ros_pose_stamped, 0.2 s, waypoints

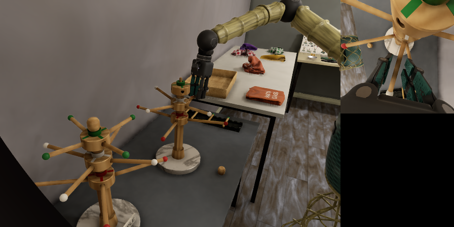R 730 -25 324, 5 15 -99, 94 -34 0, 33. Camera 330 903 756, 44 -76 -47, -86 -51 2
pose: {position: {x: 0.7298, y: -0.0251, z: 0.3241}, orientation: {x: -0.816, y: -0.573, z: -0.066, w: 0.047}}
gripper: {position: 0.0335}

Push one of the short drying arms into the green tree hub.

pose: {position: {x: 0.7335, y: -0.0333, z: 0.3517}, orientation: {x: -0.816, y: -0.572, z: -0.066, w: 0.048}}
